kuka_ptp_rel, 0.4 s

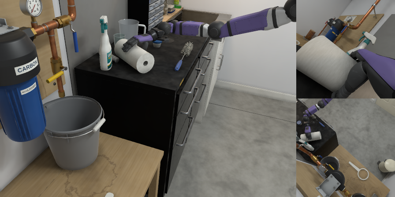R joints 12 58 34 -69 -20 3, 719 123 1019, 30 46 -84, 48 68 55, 93, tips 16 -15 120, 21 106 117, 4 105 122, -12 108 118, -28 102 98. Torso joints 438. Base. Camera 212 1268 1535, 29 -79 -54, -93 -36 4

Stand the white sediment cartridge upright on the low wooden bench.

PTP_REL {A1 0.11, A2 -0.84, A3 3.22, A4 -0.67, A5 -0.79, A6 1.87}
GRIP(90.5)
SET_little({little_x 0.1, little_y 2.4, little_z -0.9})
